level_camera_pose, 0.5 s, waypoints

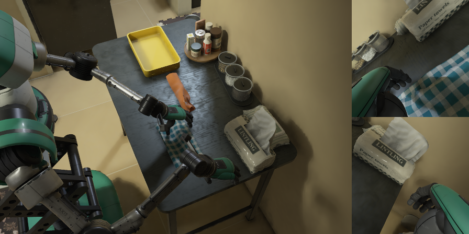R 124 1006 522, 1 100 -1, 93 -1 37, 56, tips 15 12 124, 21 82 126, 4 82 125, -13 82 122, -28 85 109. L -13 1107 800, 3 100 2, -92 4 -39, 83, tips 15 0 125, 21 -98 126, 4 -97 126, -12 -98 122, -28 -98 106. Base. Camera 1127, -2 79 61, 100 2 0
R531751380501600499593499537056t500500500i500500500m500500500r500500500l500500500 L497777450503600502408504461083t500500500i500500500m500500500r500500500l500500500 B500500500

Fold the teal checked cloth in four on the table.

R531751380501600499593499537055i500499500 L497766450503600502408504461086t500503500l500500501
